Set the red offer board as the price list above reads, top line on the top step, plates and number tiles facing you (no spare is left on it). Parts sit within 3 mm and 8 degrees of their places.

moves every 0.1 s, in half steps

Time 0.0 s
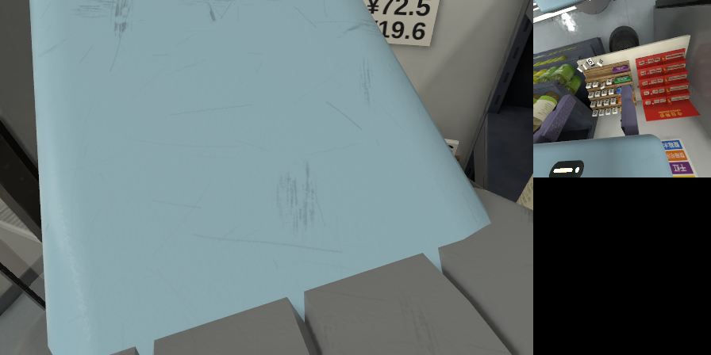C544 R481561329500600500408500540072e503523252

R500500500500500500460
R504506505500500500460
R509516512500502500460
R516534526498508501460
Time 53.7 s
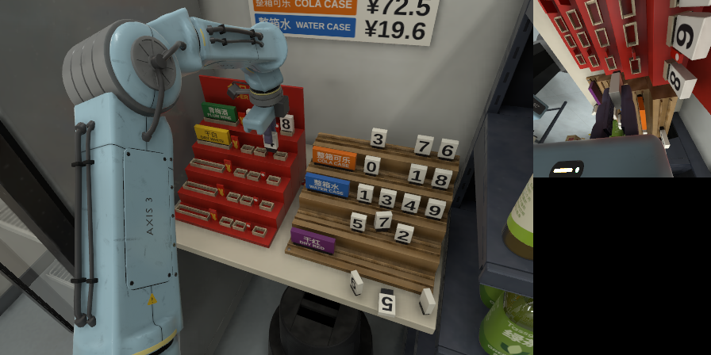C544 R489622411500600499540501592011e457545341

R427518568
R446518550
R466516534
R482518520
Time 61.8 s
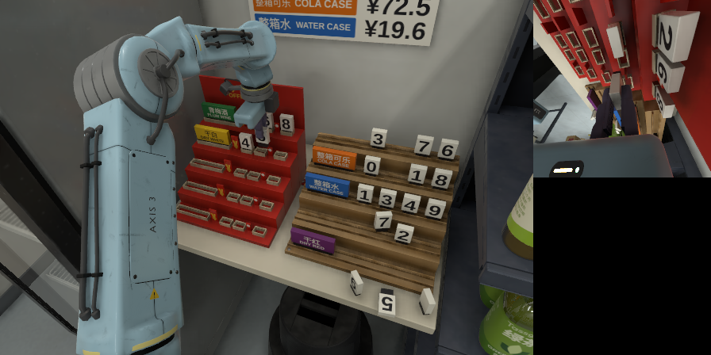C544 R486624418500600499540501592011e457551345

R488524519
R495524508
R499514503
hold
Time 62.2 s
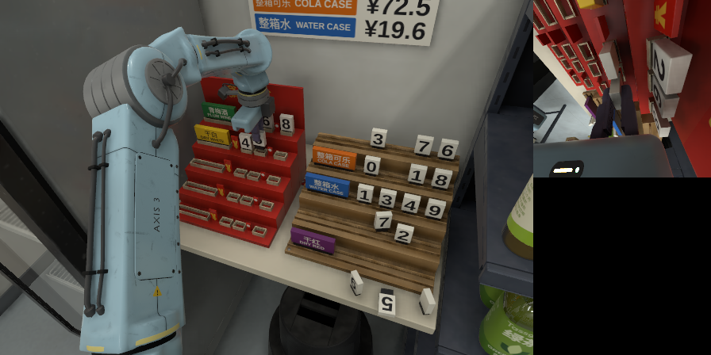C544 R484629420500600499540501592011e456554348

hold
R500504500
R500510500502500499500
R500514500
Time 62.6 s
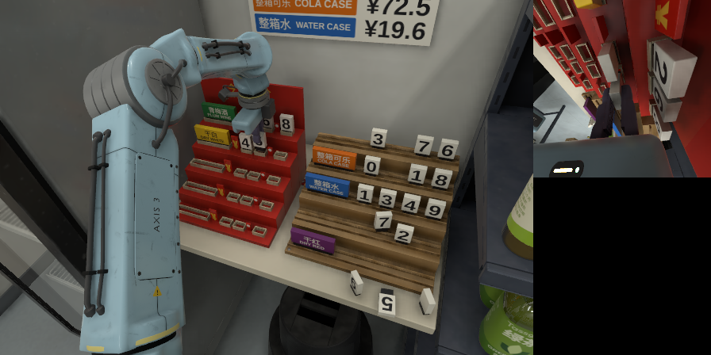C544 R484630420500600500540500592011e456554348

R499514498
R500514500
R500512500
R500508500
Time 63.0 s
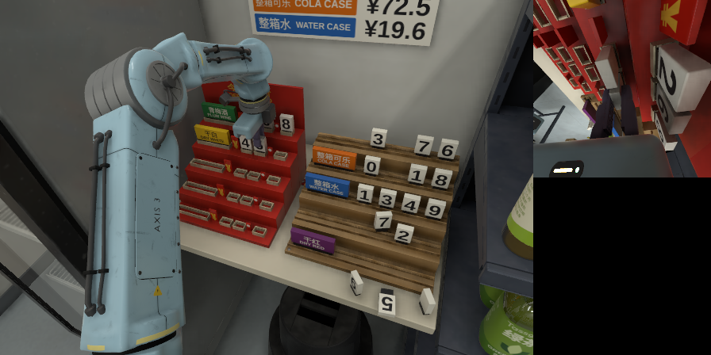C544 R484633420500600500540500592011e456555348

hold
hold
R500502500500500500510
R500502500500500500509
hold
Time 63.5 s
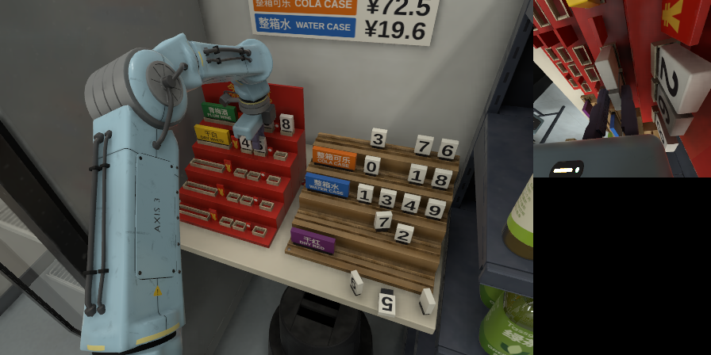C544 R484633420501600500540500592020e456555349

hold
R500496500
R501492502
R501484504
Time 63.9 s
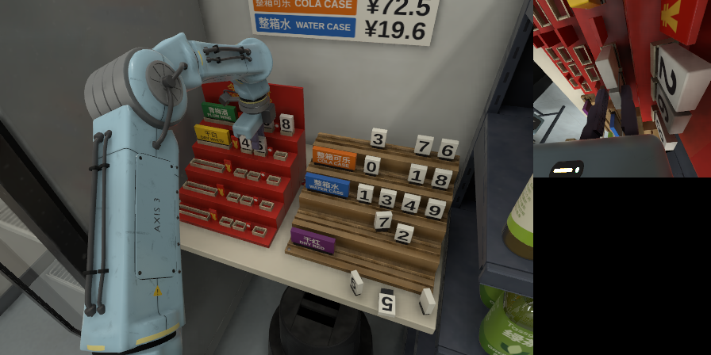C544 R484632420501600500540500592020e456555348

R501476502
R503464497
R507454495
R519452489
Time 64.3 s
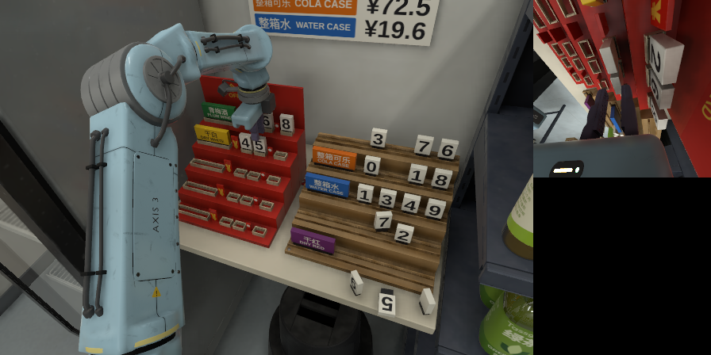C544 R485625420501600500540500592020e457552347

R534458477
R556470462
R577482450
R593494440
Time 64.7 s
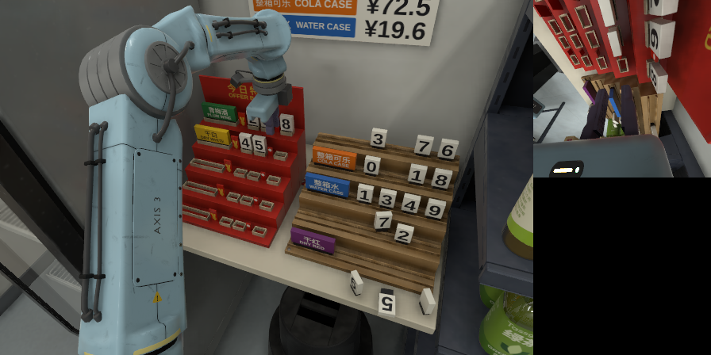C544 R496618412500600500540500592020e462546341

R601500432
R599506433
R600508435
R602512436
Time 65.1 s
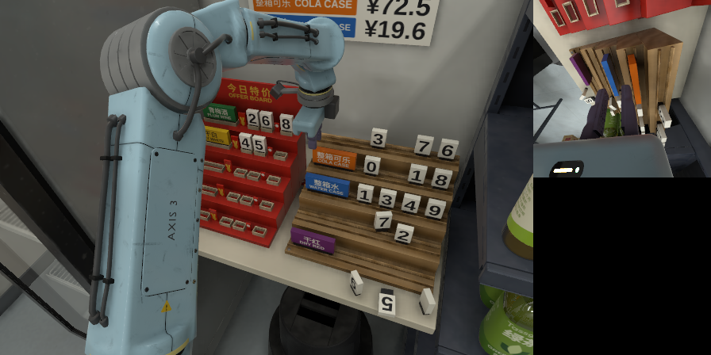C544 R519619398500600500540500592020e473541336

R603514438
R605518439
R607522443
R605526444498502501500
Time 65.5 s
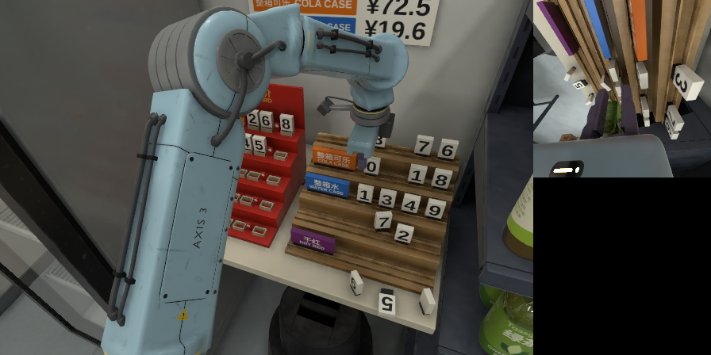C544 R542623384500600500540500592020e486541333

R604528446
R599528450
R589528454e557530498
R573526462
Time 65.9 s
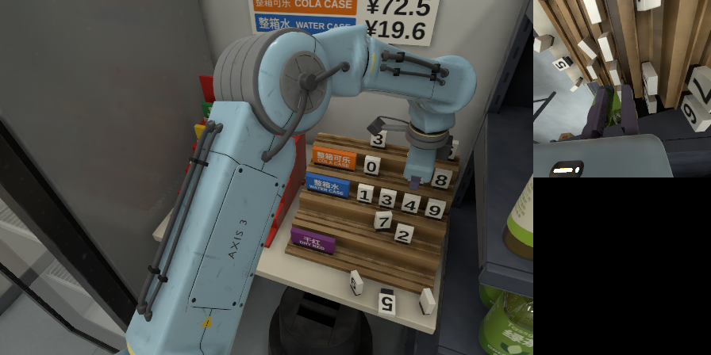C544 R564629373500600499541501591020e501547332

R550520475
R530518484
R516518492
R509514497
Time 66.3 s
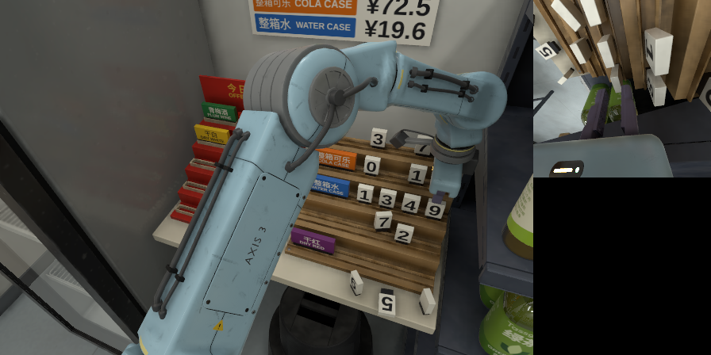C544 R572633369500600500541501591020e507551332

hold
hold
hold
R500510500
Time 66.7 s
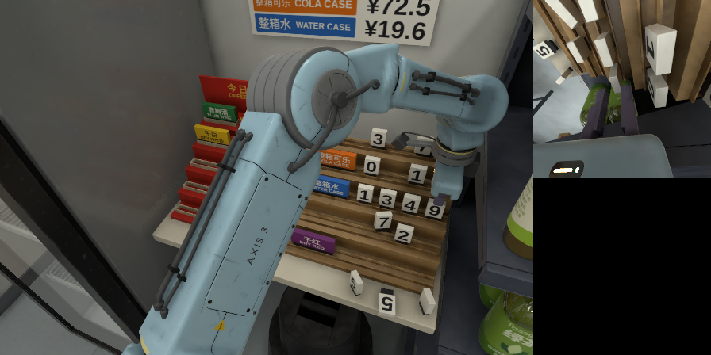C544 R572634369500600500541500591020e507552332

R499520498
R499528498
R499530498
R499526498
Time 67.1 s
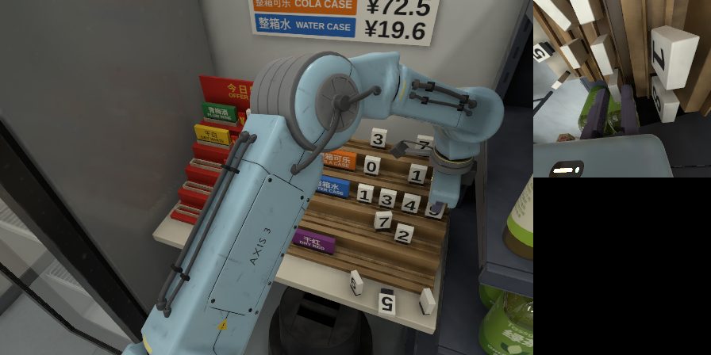C544 R572640368500600500541501591020e508554333

R499516496499498498487
hold
R497502499500500500500
R500500500
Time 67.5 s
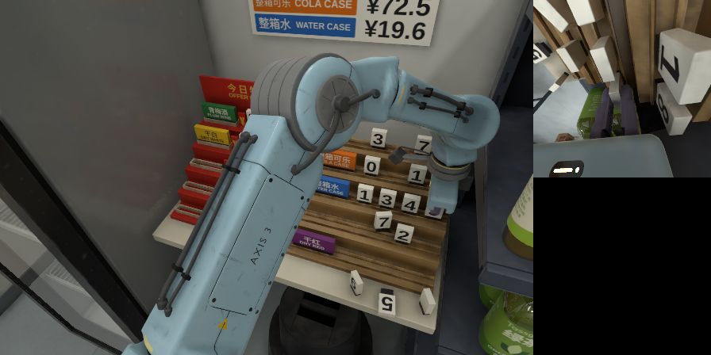C544 R572642368500600499540500592011e508554333

hold
hold
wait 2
R500496500
R500488500
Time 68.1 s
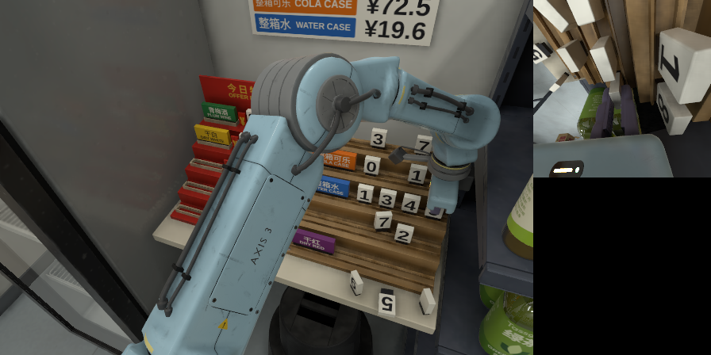C544 R572642368500600499540501592011e508554333

R500478500
R500462500
R498450501
R487442505
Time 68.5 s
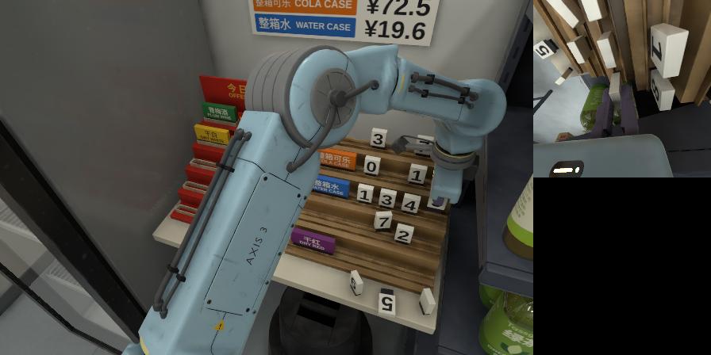C544 R572634368500600499540500592011e506551331

R473440512
R450442521
R428448531
R410454538
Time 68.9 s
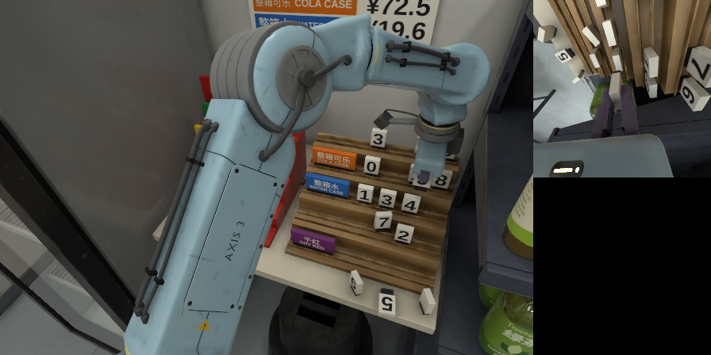C544 R561621372500600500540500592011e497543330

R401464543
R395472550
R396478554
R398486557
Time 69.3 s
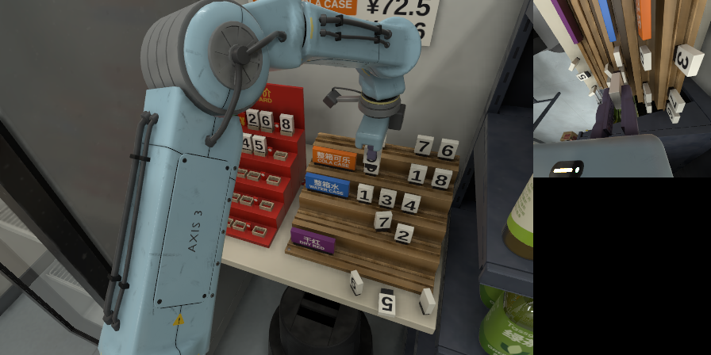C544 R539614383501600499540500592011e482537330

R397494562
R401506567
R405514572
R410522574
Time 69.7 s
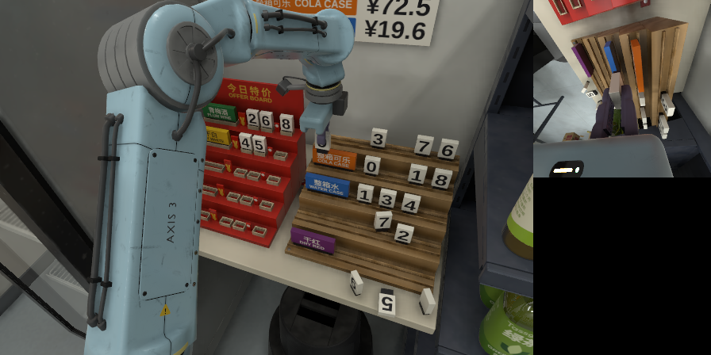C544 R517615397501600499540501592011e471539335

R412528573
R420534566
R437536554
R456534538
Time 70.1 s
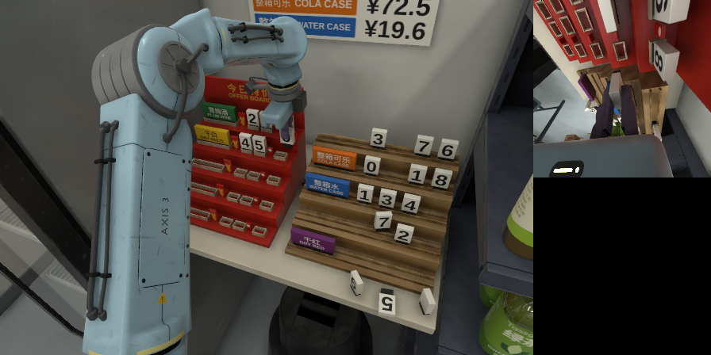C544 R500622412501600499540501592011e464548343

R474532522
R491528510
R497524503
R498512501
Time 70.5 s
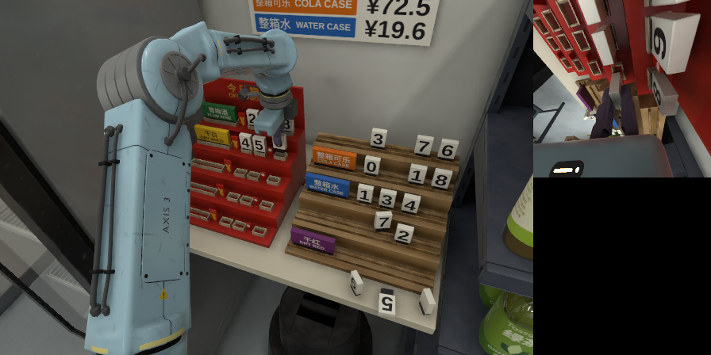C544 R496628415500600499540501592011e462551346

hold
hold
hold
R502504499
R502510499
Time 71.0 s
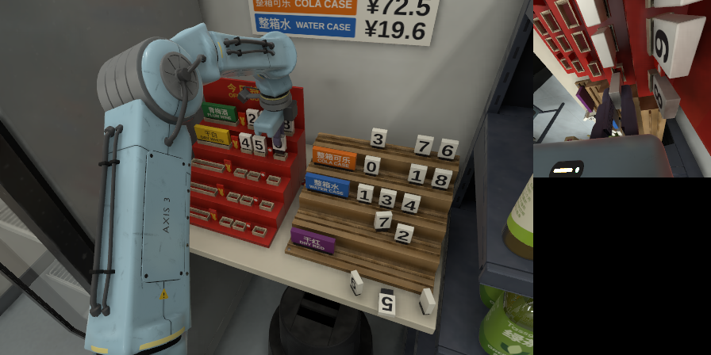C544 R496629415500600499540501592011e462552346

R500514500
R500514500
R500514500
R500512500
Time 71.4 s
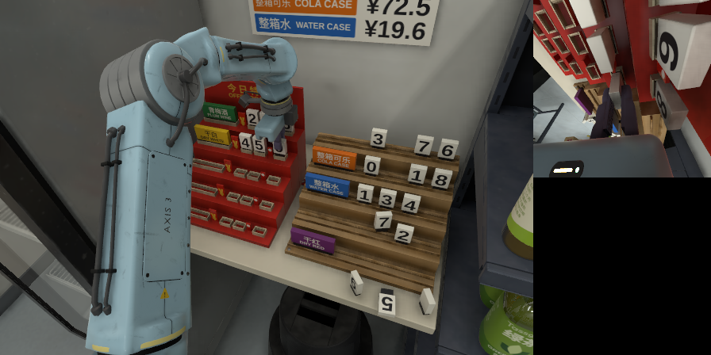C544 R496632415500600499540501592011e462553347

R500506500
R500502500
hold
hold
R500502500499500498510
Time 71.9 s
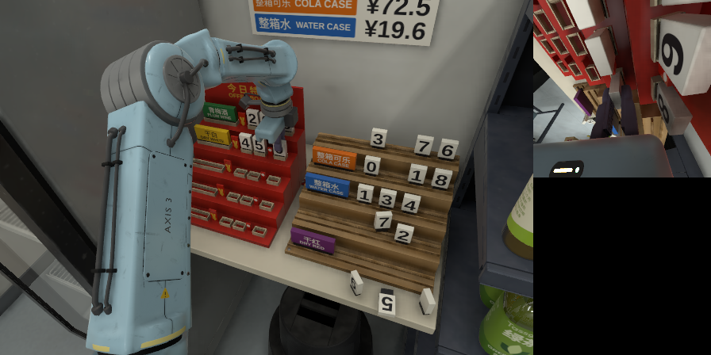C544 R496633415501600499540501592011e462553347

R500502500499500498509
R500500500500500500500
hold
R500496500
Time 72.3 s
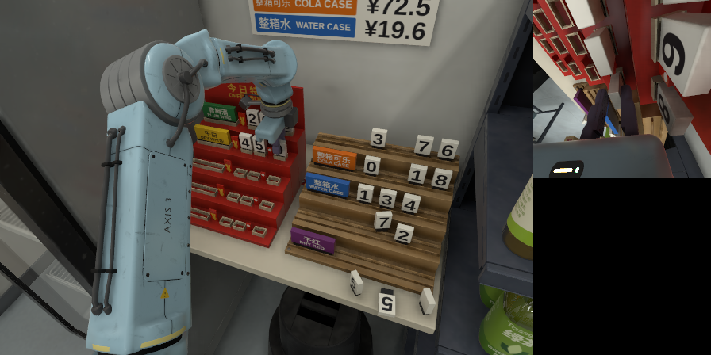C544 R496633415501600499540501592020e462553347

R501492502
R501484504
R501474502
R501462497
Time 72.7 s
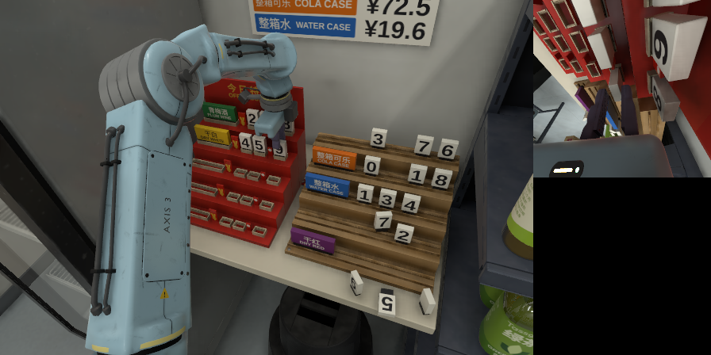C544 R497628415501600499540501592020e462552346

R502450495
R504454488501500502500
R507470474
R514494456502500506500
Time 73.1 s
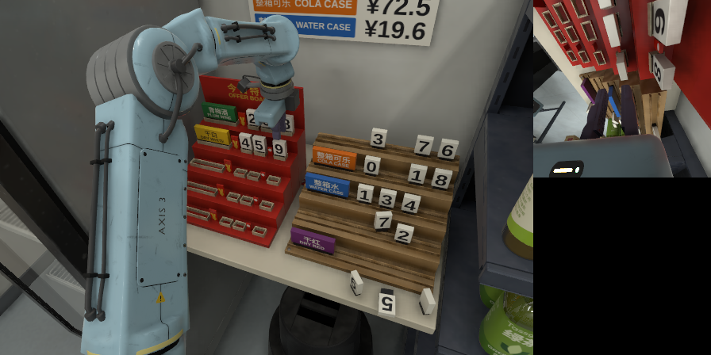C544 R498620411500600499540501592020e463547342

R518520440504500511500
R524542423506500517500
R528554409510500520500
R532558398510500522500
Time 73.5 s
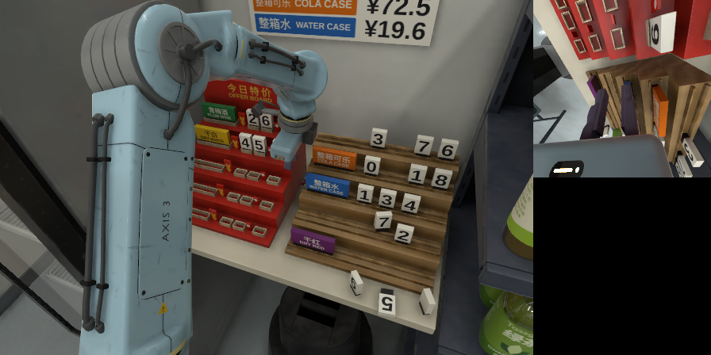C544 R503630393487599506540500592020e469538334

R533560394508500522500e556478466
R529560401508500521500
R527560411507500519500
R522552428506500515500
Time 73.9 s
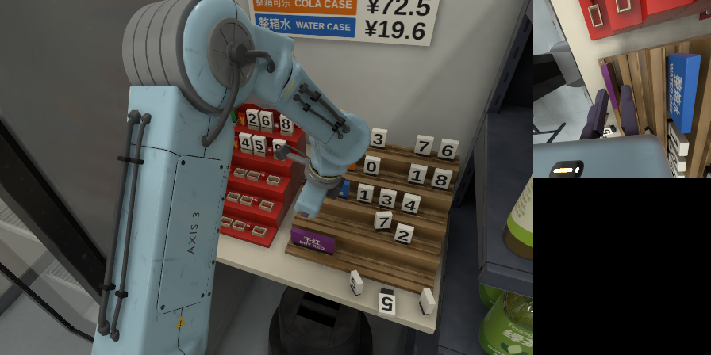C544 R510643372472595512540500592020e482535328

R515544454503500509500
R506536476
R504530488
R502520495
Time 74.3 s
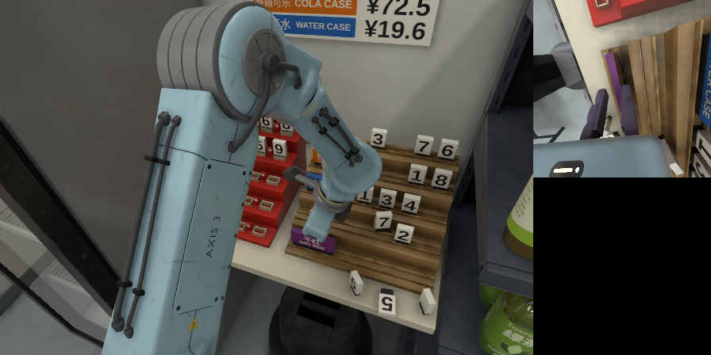C544 R511651367469594513540500592020e489538328

hold
hold
hold
R498512501501500502500
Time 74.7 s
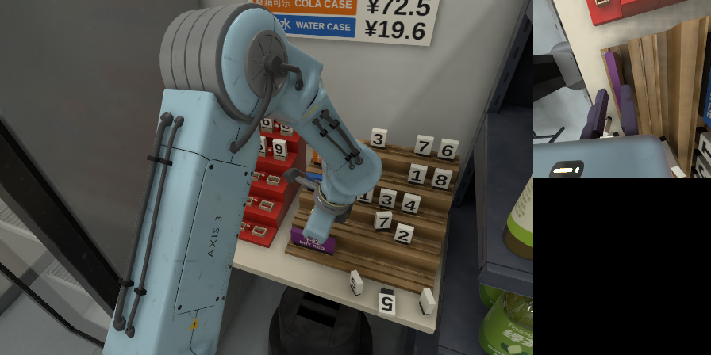C544 R511652367469594513540500592020e489538328

R498524501
R500532500
R499532498
R499526496
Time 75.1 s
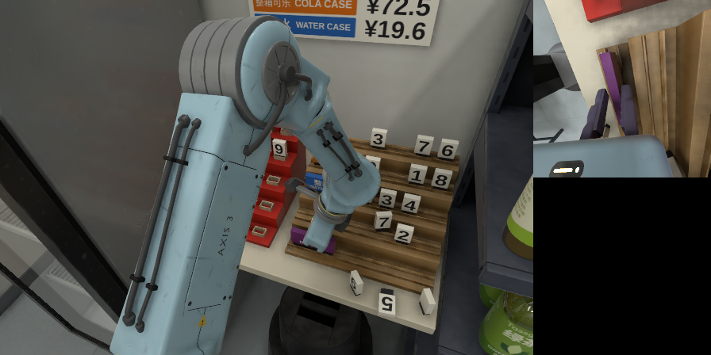C544 R511658367468594513540501592020e492542331

R499514496500500500487
R499506496
hold
hold
